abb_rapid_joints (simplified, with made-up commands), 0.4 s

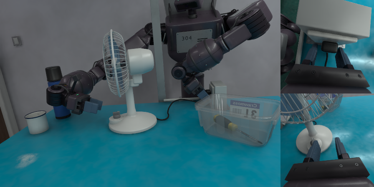R joints 62 55 -13 41 -57 103 -106, 743 -439 863, 0 95 -32, 99 4 12, 44. L joints 113 22 -105 104 -88 99 -163, 494 12 802, 2 64 -77, 100 -2 1, 54. Torso joints 137. Camera 1473 -136 1113, -95 -16 -27, -14 98 -11
T_ROB_R: MoveAbsJ [62.4,55.0,-12.5,41.0,-57.5,102.7,-106.3], v10, fine, tool0;
T_ROB_R: g_MoveTo 44.4;
T_ROB_L: MoveAbsJ [113.3,21.8,-104.9,104.2,-88.4,99.2,-163.3], v10, fine, tool0;
T_ROB_L: g_MoveTo 54.1;
Set_torso [136.6];

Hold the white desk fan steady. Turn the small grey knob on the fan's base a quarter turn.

T_ROB_R: MoveAbsJ [62.5,54.9,-12.6,40.9,-57.6,102.6,-106.3], v10, fine, tool0;
T_ROB_L: MoveAbsJ [115.5,21.0,-100.8,102.1,-82.9,101.3,-159.8], v150, fine, tool0;
